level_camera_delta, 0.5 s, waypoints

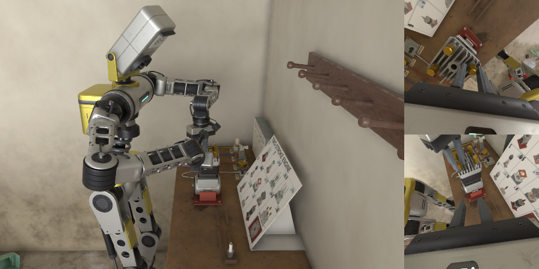R -4 580 1097, 12 64 76, 99 0 -16, 28. L -1 605 1271, 0 100 -1, -85 0 -52, 25. Base. Camera 830, 0 38 92, 100 -1 0

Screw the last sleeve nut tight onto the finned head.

R500500500 L500500500500417500500 B500500500
